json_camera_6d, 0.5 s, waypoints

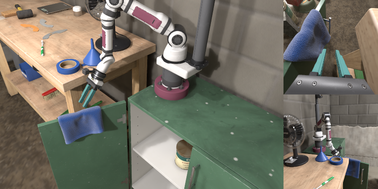R -282 39 1212, -50 85 16, -61 -48 63, 32. Camera 1540, 1 -80 -60
{"arm": {"position": [-0.282, 0.039, 1.212], "rotation": [-0.612, -0.216, -0.761, -0.612, -0.480, 0.628], "gripper": 0.032}}

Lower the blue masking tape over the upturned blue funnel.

{"arm": {"position": [-0.282, 0.020, 1.197], "rotation": [-0.616, -0.219, -0.756, -0.605, -0.484, 0.633], "gripper": 0.035}}
